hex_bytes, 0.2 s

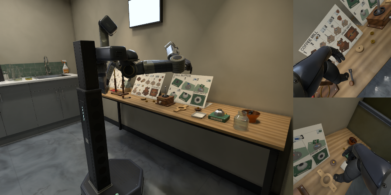R 313 150 1298, 9 97 24, 93 1 -36, 45, tips 15 6 124, 15 88 125, 6 44 74, -10 41 66, -21 39 59. L -214 259 1637, 0 100 0, -90 0 -44, 41, tips 14 -18 124, 24 -75 125, 6 -75 125, -10 -40 66, -22 -39 59. Base. Camera 473, -1 27 96, 100 3 0

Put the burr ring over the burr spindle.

7E98157FC8008008008A780080080080080080080080080080080080080080080081B8057F380080080090780080080080080080080080080080080080080080080083F85583D
